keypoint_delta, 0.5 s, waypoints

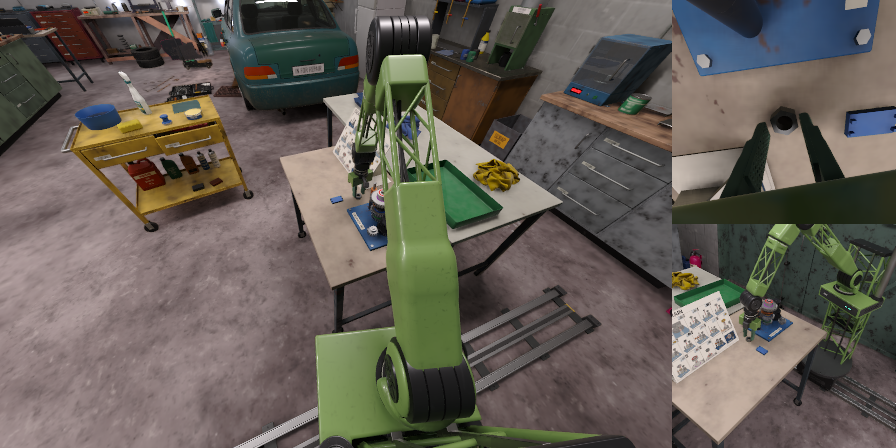R 115 775 857, 0 100 0, -88 0 -48, 39. Base. Camera 793, 0 76 65, 100 0 0

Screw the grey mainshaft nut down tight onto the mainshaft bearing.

R499516500501500500501501500
